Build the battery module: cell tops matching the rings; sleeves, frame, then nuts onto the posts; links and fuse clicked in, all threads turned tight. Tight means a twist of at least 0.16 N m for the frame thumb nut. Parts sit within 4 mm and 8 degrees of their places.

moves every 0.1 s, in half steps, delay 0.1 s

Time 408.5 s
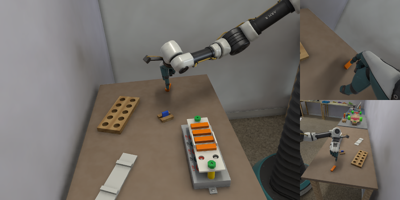C533 R504642509500600500490500599051t515501624i515592625m506543574r490540566l478539559e584598509

R515524575500540500500
R516538569500536500500
R513542546500526500500
R507536523500514500500
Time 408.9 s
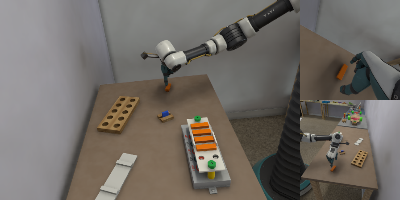C533 R506647523500600500517500598051t515501624i515592625m506543574r490540566l478539559e582595513

R506522504
R504506501
hold
hold
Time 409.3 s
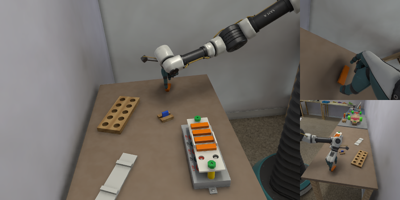C533 R506653526500600500524500597052t515501624i515592625m506543574r490540566l478539559e582595510

hold
hold
R504494499
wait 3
R504504499
R501514497500498500500
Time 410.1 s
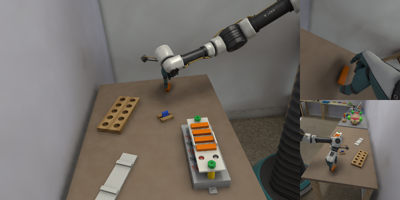C533 R506653526500600500523500597052t515501624i515592625m506543574r490540566l478539559e582595510

R503522497
R503520497
R504512499
hold
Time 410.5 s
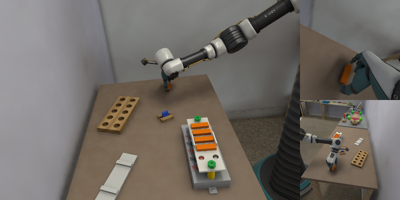C533 R506657526500600500522500597052t515501624i515592625m506543574r490540566l478539559e582596506

hold
Rt499506500i500495500
hold
Rt500506500i500495500
